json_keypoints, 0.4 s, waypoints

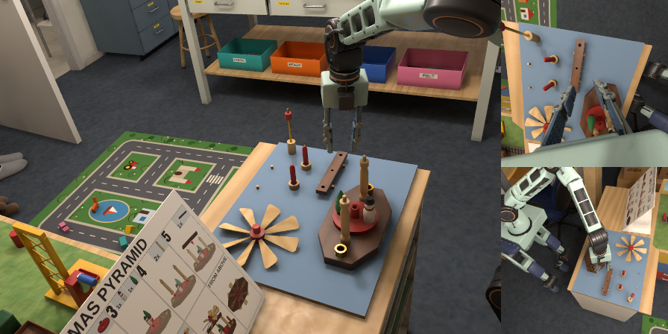R 566 -27 145, 8 -4 -100, -85 -52 -4, 44. Camera 165 797 788, 52 -61 -60, -82 -55 -14
{"arm": {"points": [556.4, -21.8, 264.8, 592.9, -10.2, 146.7, 538.4, -43.4, 143.9]}}

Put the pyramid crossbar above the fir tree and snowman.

{"arm": {"points": [604.2, -52.5, 196.5, 637.0, -47.3, 76.9, 573.7, -55.7, 76.2]}}
